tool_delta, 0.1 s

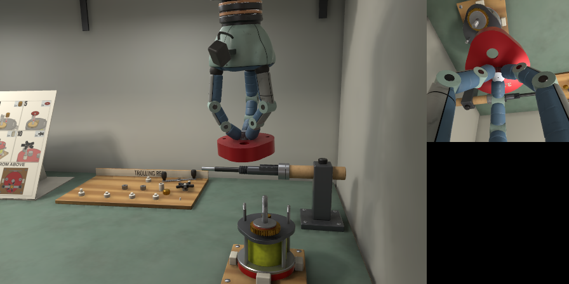R 45 88 522, 4 100 7, -61 -3 79, 9, tips 0 -12 145, 11 7 146, -11 6 146. Base. Camera 309, 0 20 98, 100 3 0

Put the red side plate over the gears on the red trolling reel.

R496471523501506506511t500523485i470482475m530483476
